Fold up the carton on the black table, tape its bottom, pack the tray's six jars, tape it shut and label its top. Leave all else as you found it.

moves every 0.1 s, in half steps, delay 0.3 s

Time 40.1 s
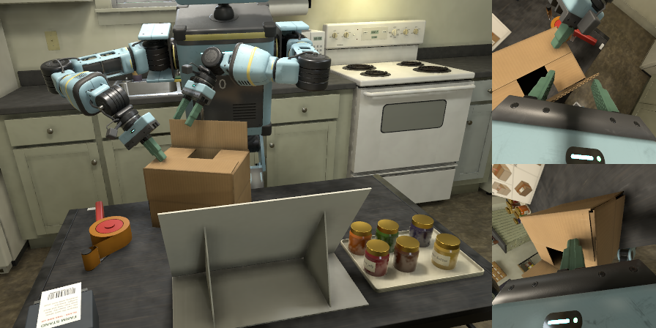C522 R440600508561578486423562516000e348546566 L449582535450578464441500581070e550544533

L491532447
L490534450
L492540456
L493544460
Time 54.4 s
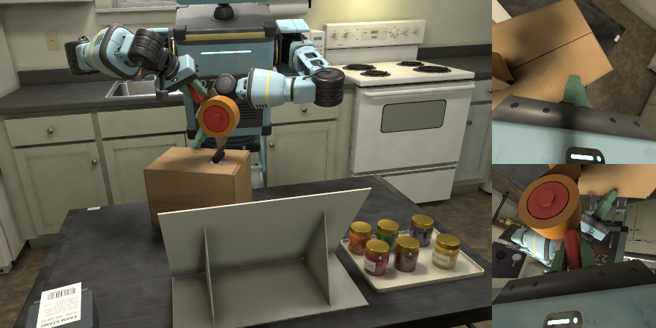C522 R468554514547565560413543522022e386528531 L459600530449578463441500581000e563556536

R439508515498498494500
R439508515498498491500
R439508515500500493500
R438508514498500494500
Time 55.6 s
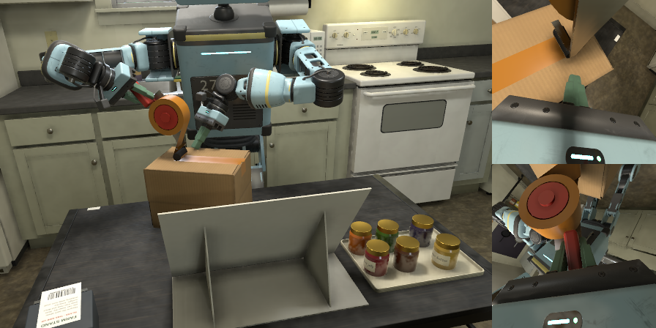C522 R429559524562555556426564519022e353536556 L459600530449578463441500581000e563556536

R439512515498500494500
R441512514498500494500
R442510513498500497500
R453508510498500497500
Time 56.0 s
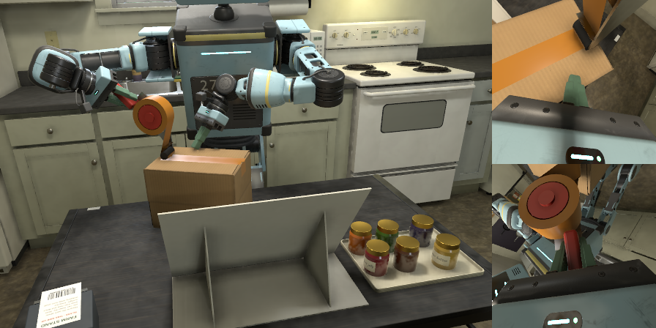C522 R416560527566551556431570518022e347538565 L459600530449578463441500581000e562556536

R463510507499500496500
R474512505
R479520505498500494500
R487528502497500492500
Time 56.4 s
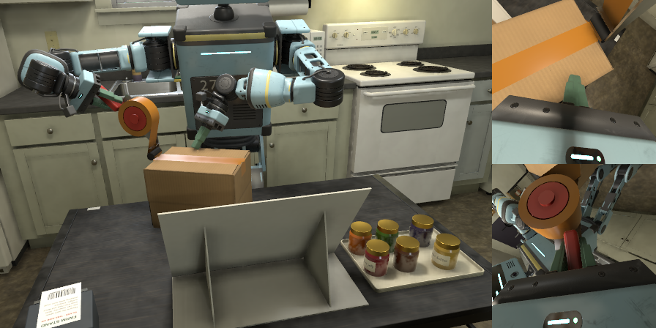C522 R405563530568549554434573517022e343539573 L459600530449578463441500581000e563556536

R494530499
R505522496499500496500
R512514496e502498493
R509506496
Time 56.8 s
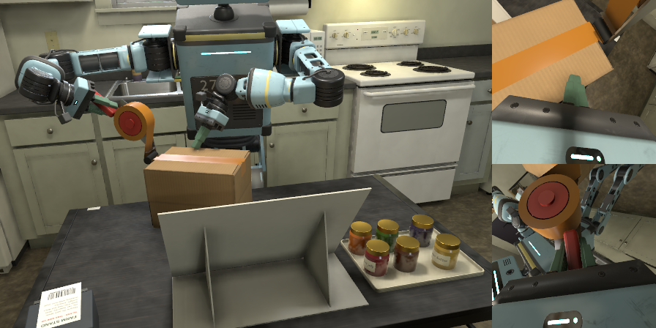C522 R401568531570547554437576516022e342540576 L459600530449578463441500581000e562556536

hold
hold
hold
R499498498499500496500
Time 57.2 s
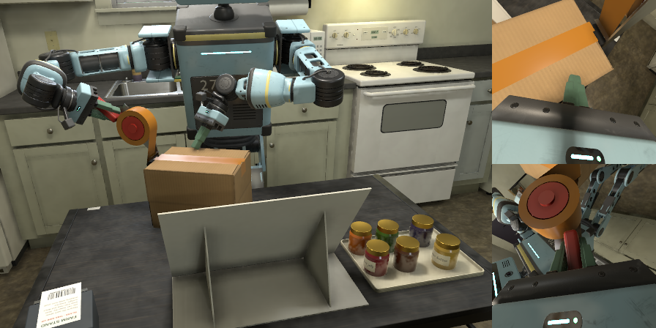C522 R403571531570547554437576516022e342540575 L459600530449578463441500581000e562556536

R502498499
R505498496
R508500497
hold
R503498498
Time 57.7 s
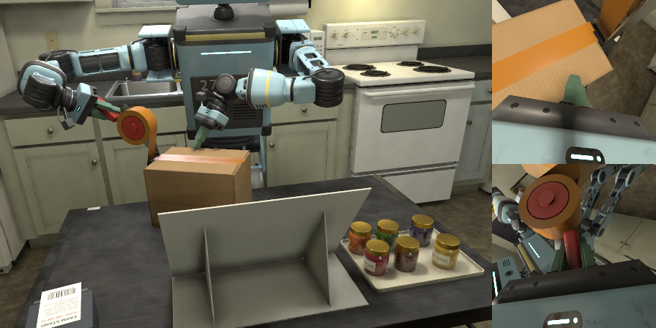C522 R403571531571546554438577516022e342540575 L459600530449578463441500581000e562556536

hold
hold
R505508496500500497500
R509518496
R512522496500500500500
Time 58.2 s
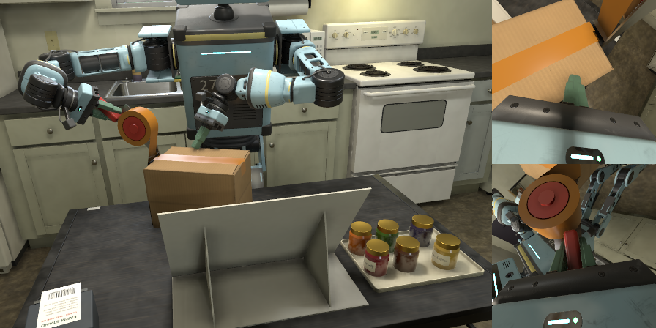C522 R404571531570547554437576516022e343540575 L459600530449578463441500581000e562556536

R516518495500498500500
R522506493501498504500
R528492491502500509500
R532482489503500510500
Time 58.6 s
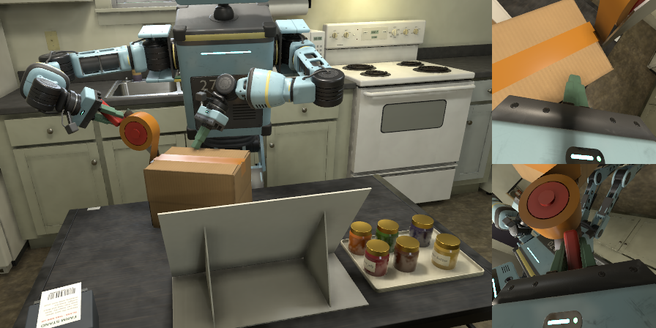C522 R405575530568549554434573517022e343541574 L459600530449578463441500581000e563556536

R532482489503500510500
R530484490503500510500
R530486490503500508500
R522490493501500502500
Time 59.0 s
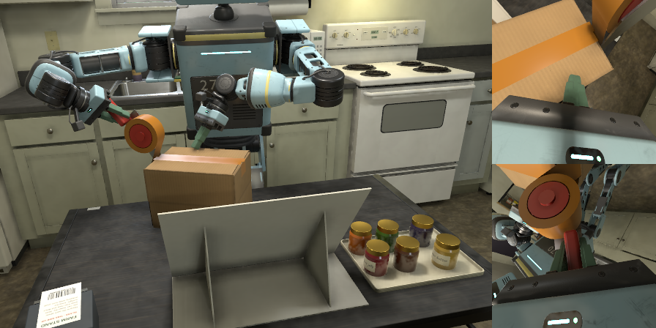C522 R410573529561556556425563519022e345540570 L459600530450578463441500581000e562556536

R514494495
hold
hold
R481496504496500488500
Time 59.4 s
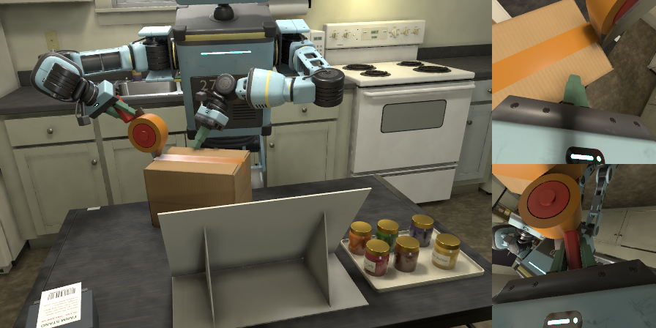C522 R414571528555560558419555520022e348539565 L459600530449578463441500581000e562556536

R452492513497500485500
R425486520497502490500
R417482519496502495500
R428498503484500499500
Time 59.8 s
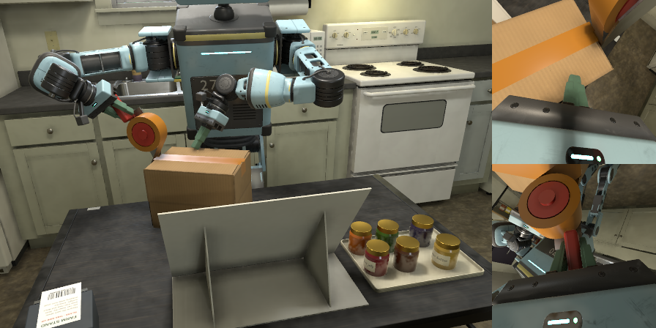C522 R411570528557558557421558519022e347539566 L459600530449578463441500581000e562556536

R448522484472500503500
R469542465458500511500
R486554453446500515500
R494562448442500516500
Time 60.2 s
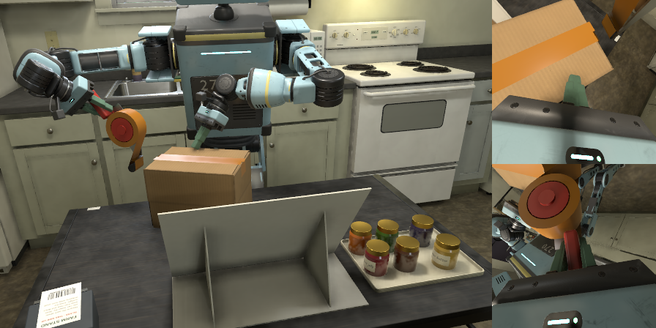C522 R395570531559562552423562515022e342538576 L459600530449578463441500581000e563556536

R496566444442502516500
R498568440440502517500
R498566440440500517500
R499564441441500514500
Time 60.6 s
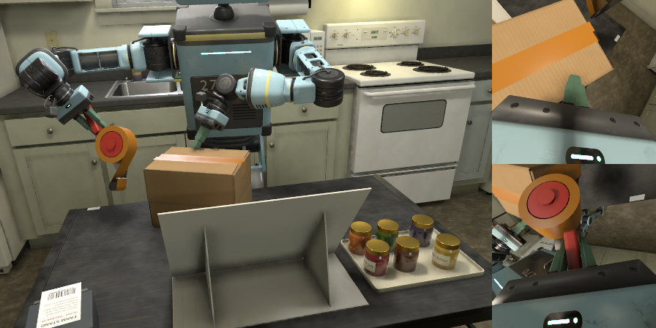C522 R392582521551583522416554492022e340538581 L459600530449578463441500581000e562556536

R499562441441502514500
R496560441440502517500
R497556442440500517500
R500546456450500512500
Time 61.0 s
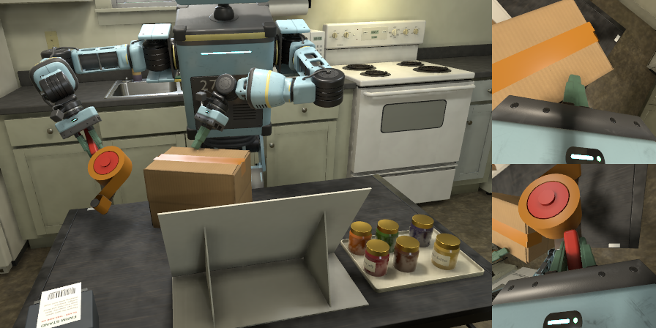C522 R392597508541590482410535473022e339539587 L459600530449578463441500581000e562556536

R500536470462500509500
R501530474466500508500
R502544476470500507500
R503576478478500504500e511526464
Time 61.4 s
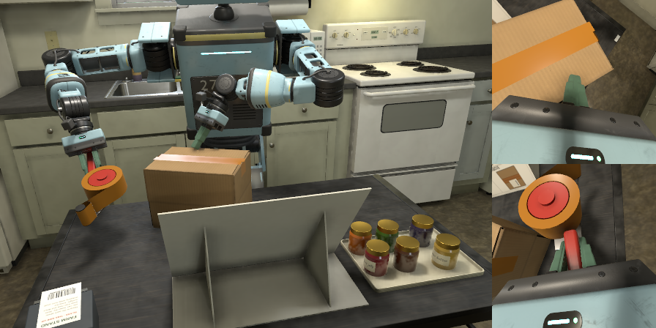C522 R391609497530580448407512465022e338540590 L459600530449578463441500581000e562556536

R503604480488500501500e517540453
R503616488494498499500
R501610502
R500576503
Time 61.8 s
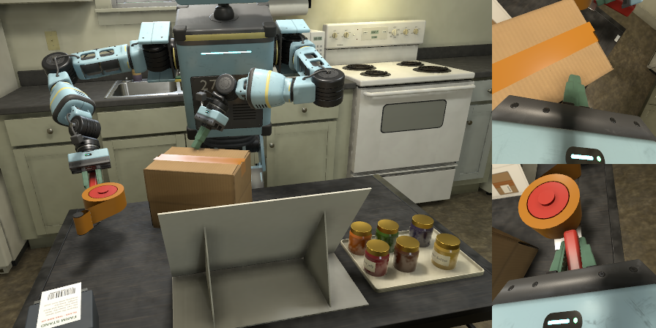C522 R391622492526570434407501464022e339544586 L459600530449578463441500581000e562556536

R500548500
R502530499
R500520500
R499508498
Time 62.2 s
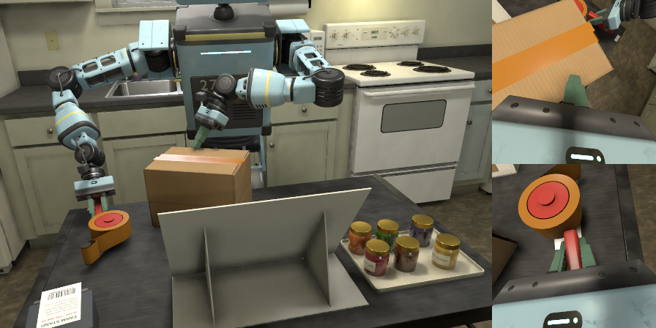C522 R392642491527570434407501463022e343555579 L459600530449578463441500581000e563556536

R499502498
hold
hold
R502502499500500503528 L505474496505498496540
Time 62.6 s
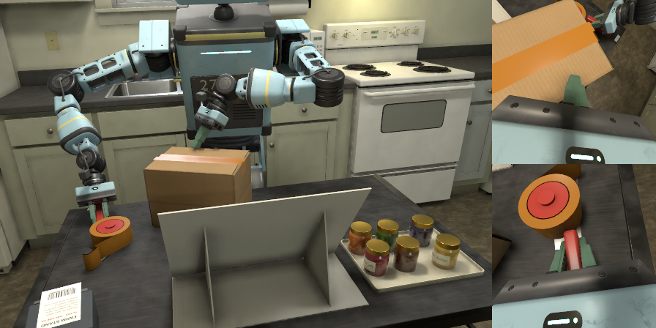C522 R392646491527569433407501463022e345559579 L459600530449578463441500581000e562556536

R501494502 L513436490509494498540
R495454514500500500500 L519438486524474502540
R489412526502502499540 L526472488544452502540
R495416531507510492540 L532490486554442502540
R505446526515518487536 L534498482554440502540
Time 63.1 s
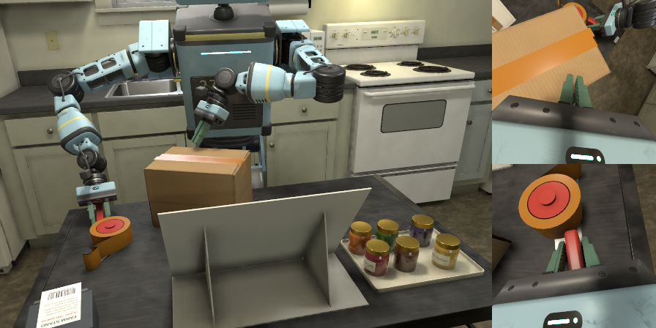C522 R392646491526570433407500463038e344559579 L460593529451579464439498579013e563552535

R511472519521524482500 L537500480552440504540
R515486517525530479500 L537500480551440502529
R517492517526532478500 L536500481549440499500
R519494519528532477500 L534500482548438497500
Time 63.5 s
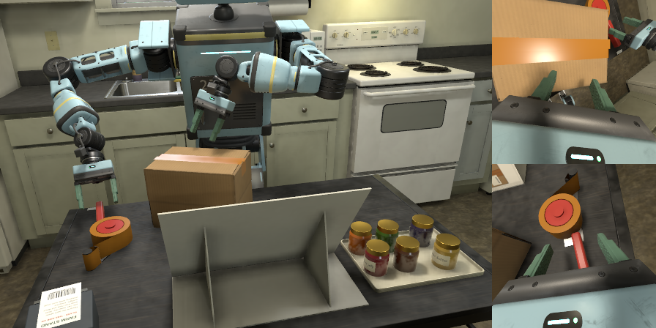C522 R391629497525572435405507471093e340547586 L467589526461589477414473543071e565551536

R520494517529532476500 L535498484549436496500
R520494517529530476500 L536498481548436494500
R520496517529528476500 L536498481548436494500
R520494517531528475500 L534496482548438494500
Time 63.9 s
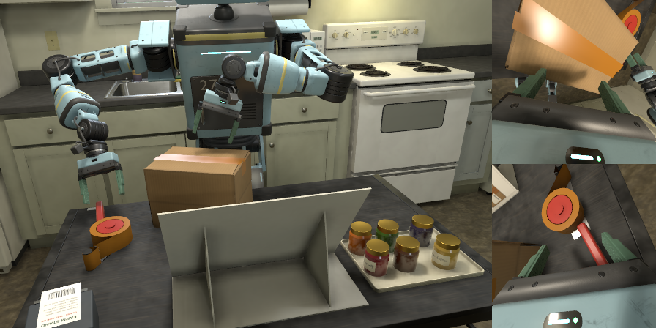C522 R394627501523580445403526497100e340546585 L475589522467594496407467488100e567553537

R520492517529526471500 L531496482546438491500
R521492519526524468500 L531496482546438488500
R520492517526524468500 L531496482546438488500
R522492516525524467500 L533494481548438487500
